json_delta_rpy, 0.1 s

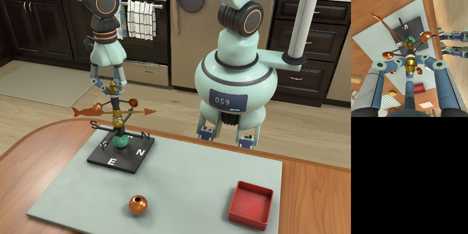R 400 -283 260, 1 0 -100, -61 79 0, 20, tips 0 -17 146, 20 9 147, -13 8 145. Base. Camera 1069 143 720, -76 -27 -59, -33 95 -1

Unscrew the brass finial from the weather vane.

{"arm": {"position": {"x": -0.5, "y": -0.1, "z": 0.1}, "rotation": {"roll": 0.1, "pitch": 0.0, "yaw": -0.3}, "grip": 0.04, "thumb": {"thumb_x": -0.5, "thumb_y": -5.0, "thumb_z": 2.9}, "index": {"index_x": 7.5, "index_y": 5.8, "index_z": 5.8}, "middle": {"middle_x": -5.3, "middle_y": 0.9, "middle_z": 2.5}}}
